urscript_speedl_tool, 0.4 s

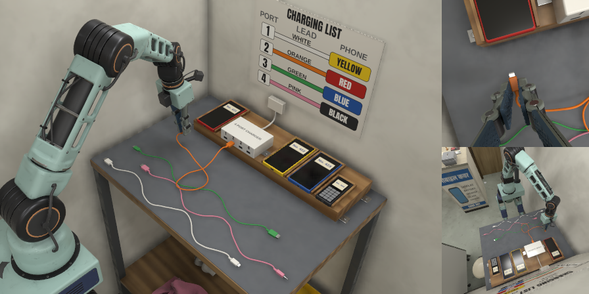R -100 916 1177, 12 98 13, 71 0 -71, 11. Base. Camera 1843, 1 65 76, 100 -2 0

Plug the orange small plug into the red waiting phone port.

speedl(in_tool([0.020, 0.010, 0.012, 0.00, 0.00, 0.00]), a=5)
rq_move(255)
set_base([0.000, 0.000, 0.000])
